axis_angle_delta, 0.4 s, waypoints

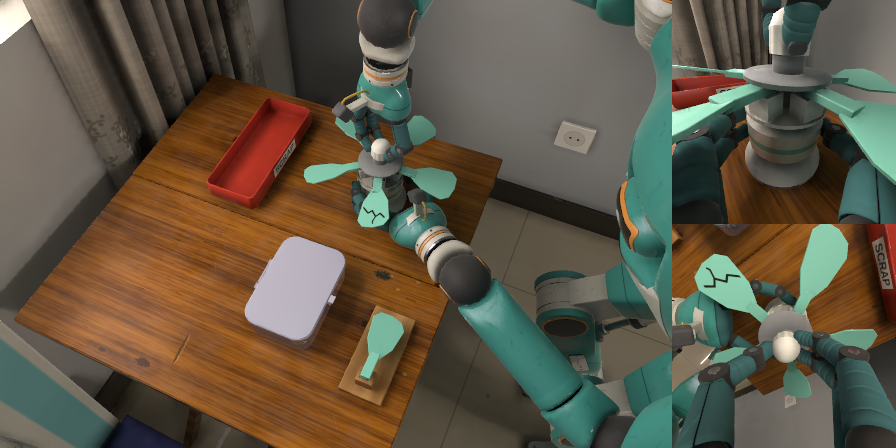R 475 -171 763, 1 1 -100, 68 -74 0, 19, tips 0 -18 144, 12 18 145, -12 19 146. L 474 -168 678, 54 -83 -14, -84 -55 0, 69, tips 0 44 145, 12 -42 146, -12 -42 147. Base. Camera 460 447 1451, 9 -56 -82, -99 -9 -4

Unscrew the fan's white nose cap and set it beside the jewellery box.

right position: 0.0 -0.2 0.2; rotation: 0.00 -0.01 1.00 54.7; gripper: 0.4; thumb: 0.0 0.8 -0.3; index: 0.0 -0.6 -0.2; middle: 0.0 -0.7 -0.2
left position: -0.1 0.0 0.0; rotation: 0.53 0.85 0.08 0.3; gripper: 5.4; thumb: 0.0 -3.8 -1.1; index: 0.0 3.2 -0.7; middle: 0.0 3.3 -0.7
base: 0.0 0.0 0.0
